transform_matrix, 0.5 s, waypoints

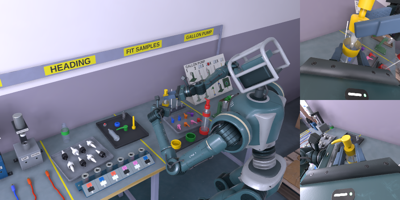R 539 39 241, 81 47 -35, 51 -86 0, 30. L 542 32 169, 33 -92 -24, -94 -34 0, 41. Base. Camera -304 1161 1052, 56 -65 -51, -75 -66 0
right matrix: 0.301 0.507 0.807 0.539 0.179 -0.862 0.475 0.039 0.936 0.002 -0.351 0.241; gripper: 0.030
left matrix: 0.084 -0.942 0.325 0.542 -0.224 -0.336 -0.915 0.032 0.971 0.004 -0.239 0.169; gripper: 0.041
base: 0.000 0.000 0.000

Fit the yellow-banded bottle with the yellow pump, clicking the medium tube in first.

right matrix: 0.309 0.507 0.804 0.539 0.175 -0.862 0.476 0.039 0.935 -0.006 -0.355 0.239; gripper: 0.070
left matrix: 0.083 -0.942 0.325 0.542 -0.224 -0.336 -0.915 0.032 0.971 0.003 -0.238 0.169; gripper: 0.031
